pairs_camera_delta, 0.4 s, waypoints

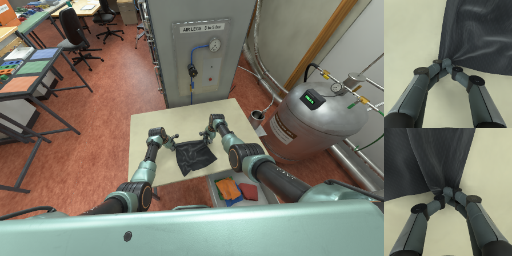R 102 87 924, -15 56 81, -40 -79 47, 0, tips 0 -3 145, 12 -1 146, -12 3 147. L -126 124 895, 24 39 89, 33 83 -45, 0, tips 0 5 147, 12 -2 148, -12 -8 148. Base. Head -3 55. Camera 1606, 0 -57 -82

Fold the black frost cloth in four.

R: position x=+0 y=+3 z=+1 rotation rx=-0.3 ry=+0.0 rz=+0.1 thumb thumb_x=+0 thumb_y=+22 thumb_z=-14 index index_x=+0 index_y=-17 index_z=-10 middle middle_x=+0 middle_y=-19 middle_z=-10 | L: position x=+1 y=+3 z=+1 rotation rx=-0.4 ry=+0.1 rz=-0.1 thumb thumb_x=+0 thumb_y=-25 thumb_z=-16 index index_x=+0 index_y=+19 index_z=-11 middle middle_x=+0 middle_y=+21 middle_z=-11 | base forward=+0 left=+0 turn_left=+0.0 | head pan=-0.1 tilt=+0.0
